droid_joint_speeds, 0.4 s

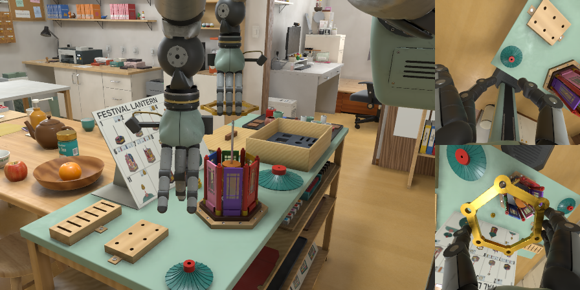R joints 115 19 -112 107 -70 19 61, 481 -57 1098, -2 1 -100, -44 90 1, 126, tips 0 -75 144, 23 70 147, 0 70 146, -23 71 147. L joints 118 58 -130 129 -70 2 -86, 403 297 1023, 0 1 -100, 46 -89 -1, 37, tips 0 28 145, 23 -101 131, 0 -26 147, -23 -101 131. Torso joints 841. Base. Camera 78 792 1310, 43 -84 -33, -89 -46 1

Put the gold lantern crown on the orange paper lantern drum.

[-0.25, -0.26, 0.00, 0.03, 0.10, -0.27, 0.25, 0.11, 0.000, 0.000, 0.000, 0.000, 0.000, 0.000, 0.000, 0.000, 0.000, 0.000, 0.000, 0.000, 0.00, -0.01, 0.00, 0.00, 0.00, 0.00, 0.01, 0.71, 0.000, 0.000, 0.000, 0.000, 0.000, 0.000, 0.000, 0.000, 0.000, 0.000, 0.000, 0.000, 0.000, 0.000, 0.000, 0.000]
